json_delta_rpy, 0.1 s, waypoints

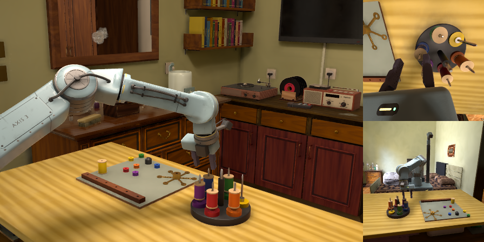R 761 -144 125, 33 5 -94, 18 -98 2, 44. Base. Camera -86 -806 527, 71 66 -25, 68 -73 1

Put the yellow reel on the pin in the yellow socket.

{"arm": {"position": {"x": -8.4, "y": 42.0, "z": 18.0}, "rotation": {"roll": 0.0, "pitch": 0.1, "yaw": -0.2}, "grip": 0.65}, "base": {"forward": -0.2, "left": 0.4, "turn_left": 0.0}}
